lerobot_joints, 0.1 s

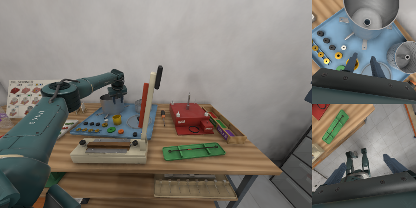R joints 157 35 -121 89 -39 105 -134, 369 -193 1226, 0 0 -100, 0 -100 0, 110. L joints 108 46 -113 42 -94 78 53, 608 564 992, 21 35 -91, 85 -53 0, 40. Torso joints 325. Base. Head 25 25. Camera 112 39 1286, 82 38 -42, 42 -91 0
{"right_j1.pos": 157.1, "right_j2.pos": 34.6, "right_j3.pos": -120.9, "right_j4.pos": 89.1, "right_j5.pos": -38.6, "right_j6.pos": 105.1, "right_j7.pos": -133.8, "right_grip.pos": 100, "left_j1.pos": 107.9, "left_j2.pos": 46.2, "left_j3.pos": -112.8, "left_j4.pos": 42.1, "left_j5.pos": -93.8, "left_j6.pos": 78.2, "left_j7.pos": 53.4, "left_grip.pos": 36, "t1.pos": 325.5, "forward.pos": 0.0, "left.pos": 0.0, "turn_left.pos": 0.0, "pan.pos": 25.0, "tilt.pos": 25.1}

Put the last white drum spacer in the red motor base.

{"right_j1.pos": 157.1, "right_j2.pos": 34.6, "right_j3.pos": -120.9, "right_j4.pos": 89.2, "right_j5.pos": -38.6, "right_j6.pos": 105.1, "right_j7.pos": -133.7, "right_grip.pos": 100, "left_j1.pos": 108.4, "left_j2.pos": 47.9, "left_j3.pos": -113.1, "left_j4.pos": 44.6, "left_j5.pos": -94.3, "left_j6.pos": 78.1, "left_j7.pos": 54.5, "left_grip.pos": 36, "t1.pos": 325.4, "forward.pos": 0.0, "left.pos": 0.1, "turn_left.pos": 0.0, "pan.pos": 24.8, "tilt.pos": 25.1}
